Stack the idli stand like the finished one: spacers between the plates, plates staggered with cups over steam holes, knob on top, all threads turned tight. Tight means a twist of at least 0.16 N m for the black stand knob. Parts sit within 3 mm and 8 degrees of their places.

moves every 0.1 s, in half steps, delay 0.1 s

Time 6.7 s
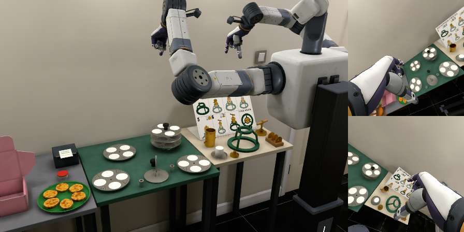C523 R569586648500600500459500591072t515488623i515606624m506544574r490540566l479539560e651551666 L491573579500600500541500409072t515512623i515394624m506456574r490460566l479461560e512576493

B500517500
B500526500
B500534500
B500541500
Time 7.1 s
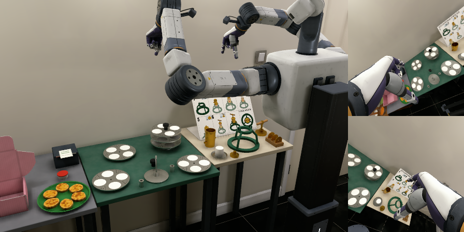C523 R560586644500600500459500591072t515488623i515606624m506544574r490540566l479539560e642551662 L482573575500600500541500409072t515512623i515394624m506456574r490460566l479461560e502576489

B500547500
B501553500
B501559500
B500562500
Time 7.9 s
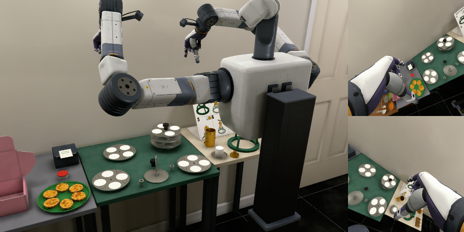C523 R511586622500600500459500591072t515488623i515606624m506544574r490540566l479539560e593551640 L433573553500600500541500409072t515512623i515394624m506456574r490460566l479461560e454576467

B501568500
B501567500
B500563500
B500559500
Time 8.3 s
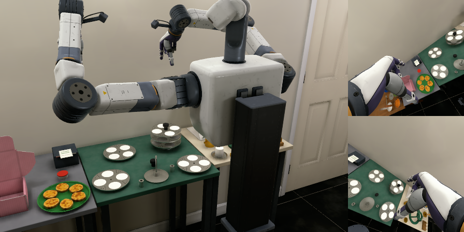C523 R484586610500600500459500591072t515488623i515606624m506544574r490540566l479539560e566551628 L406574541500600500541500409072t515512623i515394624m506456574r490460566l479461560e427576455

B500554500
B500548500
B500542500
B500536500
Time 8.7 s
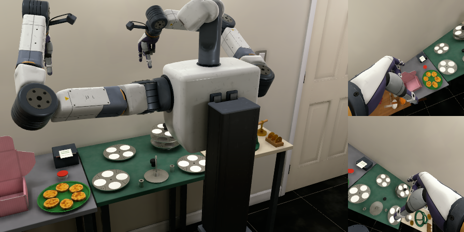C523 R466586601500600500459500591072t515488623i515606624m506544574r490540566l479539560e550551621 L387574532500600500541500409072t515512623i515394624m506456574r490460566l479461560e411576448

B500529500
B500520500
B500511500
hold
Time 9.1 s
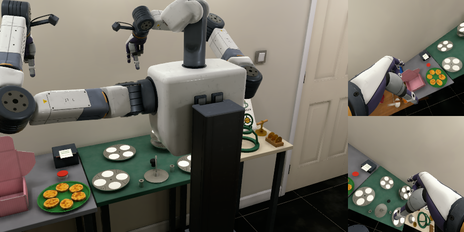C523 R454586596500600500459500591072t515488623i515606624m506544574r490540566l479539560e538551615 L376574527500600500541500409072t515512623i515394624m506456574r490460566l479461560e398576442

hold
hold
hold
hold
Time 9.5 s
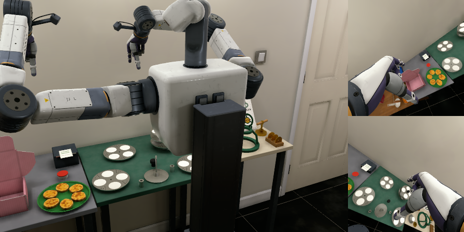C523 R457586598500600500459500591072t515488623i515606624m506544574r490540566l479539560e538551615 L378573528500600500541500409072t515512623i515394624m506456574r490460566l479461560e398576443

hold
hold
hold
hold
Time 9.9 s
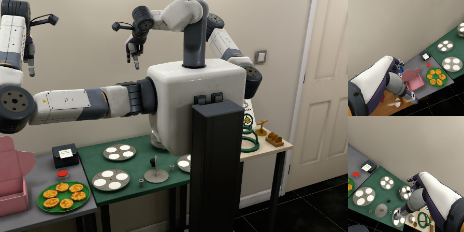C523 R455586597500600500459500591072t515488623i515606624m506544574r490540566l479539560e538551615 L377574528500600500541500409072t515512623i515394624m506456574r490460566l479461560e398576442

hold
R497504497496500502500
R494510492490502505500
R492520485481502507500e505514510
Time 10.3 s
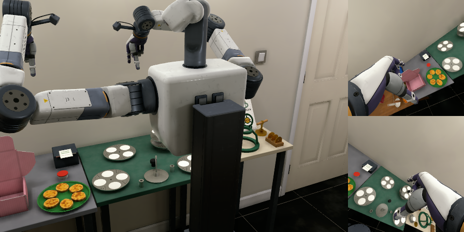C523 R455587596498600497459502591072t515488623i515606624m506544574r490540566l479539560e538553616 L377573528500600500541500409072t515512623i515394624m506456574r490460566l479461560e398576442

R490526478471504512500e508520512
R488532471460508516500e511532518
R484536463450510518500e513542522
R482534453442514519500e516548524
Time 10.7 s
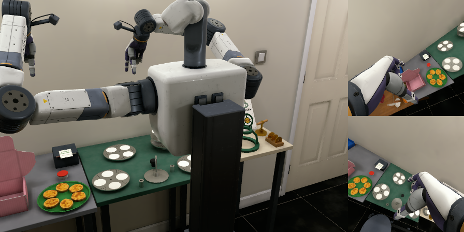C523 R452594589487594469462524589072t515488623i515606624m506544574r490540566l479539560e540559620 L378573528500600500541500409072t515512623i515394624m506456574r490460566l479461560e398576443

R483528446431520520500e516556524
R483520443421526519500e523564525
R484510442412532517500e525572524
R486498446400538512500e529580522
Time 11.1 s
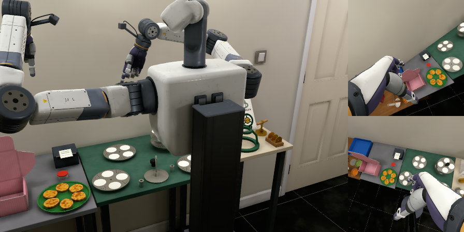C523 R447597574465560428472567569072t515488623i515606624m506544574r490540566l479539560e545573625 L377573528500600500541500409072t515512623i515394624m506456574r490460566l479461560e398576443

R487482457391542507500e534584519
R488472474385546499500e542584515
R488464492376550491500e545592509
R490460518368552485500e546598502
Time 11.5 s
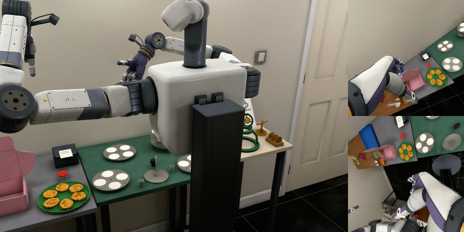C523 R443588568436491424485599500072t515488623i515606624m506544574r490540566l479539560e553591628 L377573528500600500541500409072t515512623i515394624m506456574r490460566l479461560e398576442

R494466544363550478500e555596497
R497480574357548473500e559596490
R501498598354546470500
R506524613353544469500
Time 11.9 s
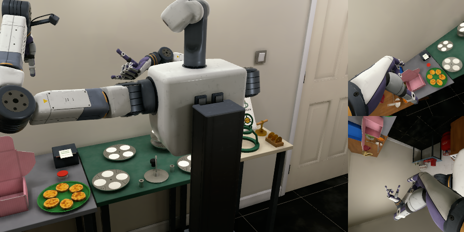C523 R441582582413456477487564424072t515488623i515606624m506544574r490540566l479539560e562606627 L377573528500600500541500409072t515512623i515394624m506456574r490460566l479461560e398576442

R515554621350542469500
R525582624352540471500
R536608618353540472500
R548632604357540473500
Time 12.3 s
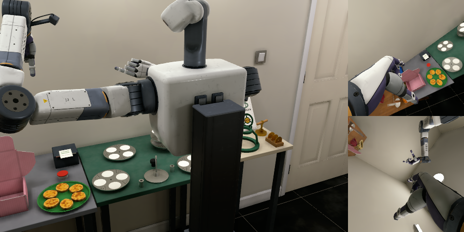C523 R446601613411500545459457419072t515488623i515606624m506544574r490540566l479539560e579627619 L377573528500600500541500409072t515512623i515394624m506456574r490460566l479461560e398576443

R558648586363542475500e563552454
R566656564371544479500e560542454
R574658542379546481500e557536454
R581656522391546480500e555530455
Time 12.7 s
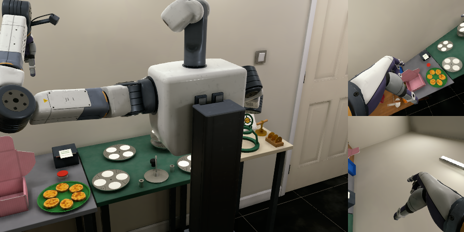C523 R461636628431561540435424503072t515488623i515606624m506544574r490540566l479539560e592637609 L378573528500600500541500409072t515512623i515394624m506456574r490460566l479461560e398576442

R584646503402546479500e549522458
R584634490412546480500e545516462
R581620479422544481500e540512466
R576602473433538483500e533508470
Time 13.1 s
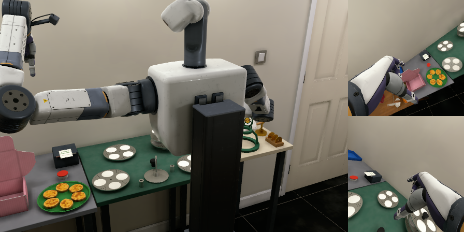C523 R480667625450586508439459568072t515488623i515606624m506544574r490540566l479539560e602641600 L378573528500600500541500409072t515512623i515394624m506456574r490460566l479461560e398576442

R567584471446534483500e529504475
R559568471456530484500e523502480
R547552472466524487500e519502484
R534536479477516491500
